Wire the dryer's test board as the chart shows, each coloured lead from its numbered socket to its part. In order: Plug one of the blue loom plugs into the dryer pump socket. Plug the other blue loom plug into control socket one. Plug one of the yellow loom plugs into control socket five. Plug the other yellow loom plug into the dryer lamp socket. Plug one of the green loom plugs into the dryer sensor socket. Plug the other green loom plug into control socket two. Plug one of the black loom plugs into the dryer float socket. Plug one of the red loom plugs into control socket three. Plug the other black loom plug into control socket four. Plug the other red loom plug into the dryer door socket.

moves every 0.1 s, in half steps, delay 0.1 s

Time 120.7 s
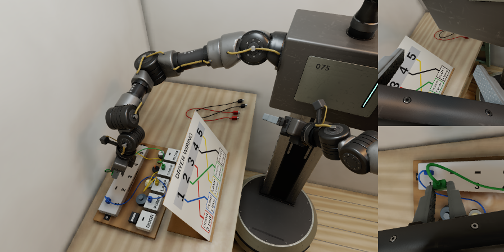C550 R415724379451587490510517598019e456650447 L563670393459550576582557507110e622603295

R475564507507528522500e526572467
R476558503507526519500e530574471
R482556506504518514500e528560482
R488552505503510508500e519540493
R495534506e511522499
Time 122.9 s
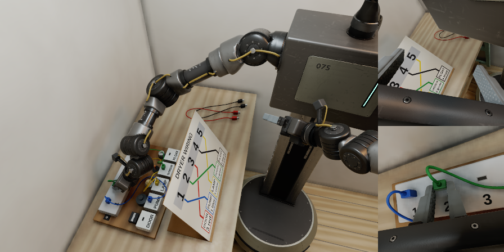C550 R409746380437577506529516594019e465671439 L563670393459550576582557507110e622603295

R502508507507500498500
R502508507514500493500
R500510503519500493500
R498512499523500491500
R498510496518500494500
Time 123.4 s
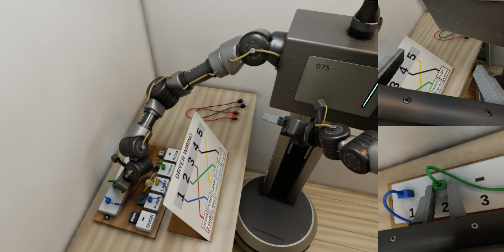C550 R409747380439578511529509595019e465673435 L563670393459550576582557507110e622603295

R498510496508500497500
hold
hold
R500506500501500498500
R498506499501500498500
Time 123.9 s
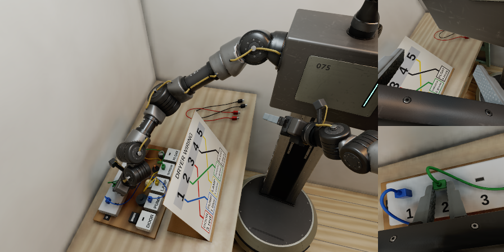C550 R409748380440578518530501596019e466674430 L563670393459550576582557507110e622603295

hold
hold
R500512497
R500518497
R500524500
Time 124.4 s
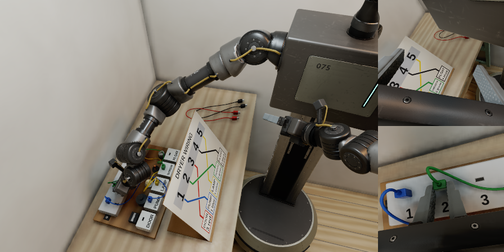C550 R409748380440578518530500595019e466674429 L563670393459550576582557507110e622603295

R500528500
R500528500
hold
R500514500
R500506500
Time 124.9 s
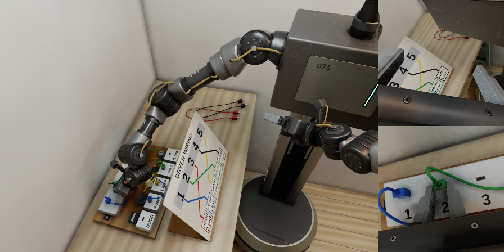C550 R409749380439577518530501595019e466675429 L563670393459550576582557507110e622603295

R501500498
R501498498
R501496498
hold
hold
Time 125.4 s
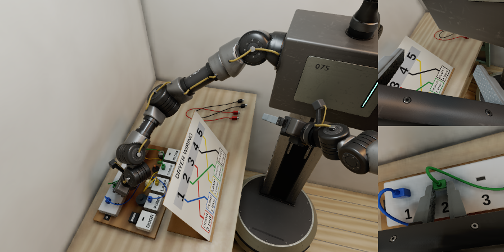C550 R409749380441579518530500596019e466675429 L563670393459550576582557507110e622603295

hold
R501496498500500500510
R501496498500500500509
hold
hold
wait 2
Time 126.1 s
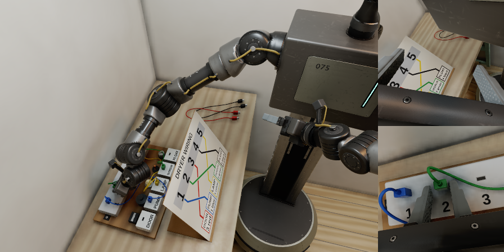C550 R409749379441579518530500596028e466675429 L563670393459550576582557507110e622603295

R504488498500500503509
R515468492502500507500
R522448484502500510500e516522500
R524440476504500511500e528538492
R514436483505498512505e528538495
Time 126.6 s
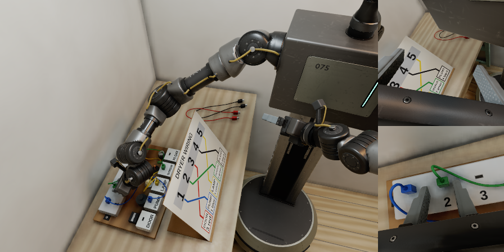C550 R411743378438576518529501596037e468676429 L563670393459550576582557507110e622603295

R496432499507496517500e516522509
R477438530507490517500
R462454568507486514500
R469472597503482505500
R491486608501480496500e476434622
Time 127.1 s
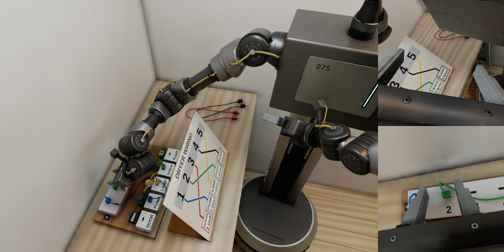C550 R409727382428567517523499597042e469678437 L563670392459550576582557507110e622603295

R519492604499480489500e482424619
R540496595499480483500
R546498579497482482500e480382588
R540502558497486485500e474372552
R533504542500490487500e467374517
